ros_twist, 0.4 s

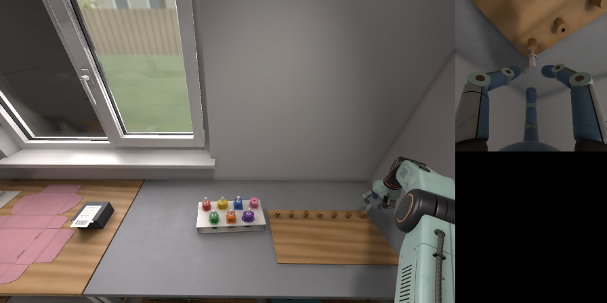R 601 -452 139, 20 -14 -97, 90 42 12, 37, tips 0 -26 146, 23 13 147, -23 13 146. Base. Camera 57 213 799, 81 3 -58, 4 -100 0

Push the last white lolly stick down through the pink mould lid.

twist: {linear: {x: 0.000, y: -0.001, z: -0.004}, angular: {x: 0.00, y: 0.00, z: 0.00}}
gripper: {position: 0.031}
thumb: {thumb_x: 0.000, thumb_y: 0.011, thumb_z: 0.000}
index: {index_x: -0.010, index_y: -0.005, index_z: 0.000}
middle: {middle_x: 0.007, middle_y: -0.003, middle_z: 0.000}
cmd_vel: {linear: {x: 0.000, y: 0.000}, angular: {z: 0.000}}
